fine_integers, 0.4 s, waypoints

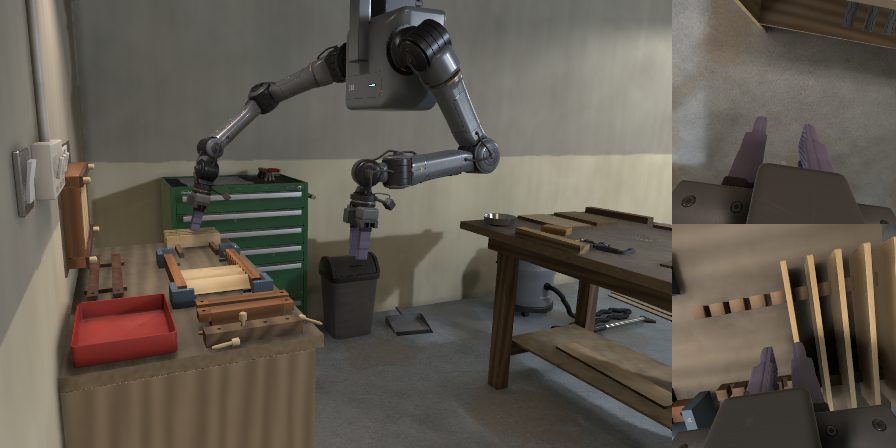R 525 -433 81, 24 2 -97, -1 -100 -3, 18. L 227 260 126, 11 3 -99, -4 -100 -4, 35. Base. Camera 819 1388 458, -42 -89 -20, -91 42 2
52491,-43251,8050,-30908,282,-3834,1785,22733,26017,12569,-31016,592,-1644,3454,0,0,0

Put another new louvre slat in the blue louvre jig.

52417,-44638,8108,-31198,345,-3884,1785,22725,26017,12574,-31014,592,-1642,3454,2,8,1
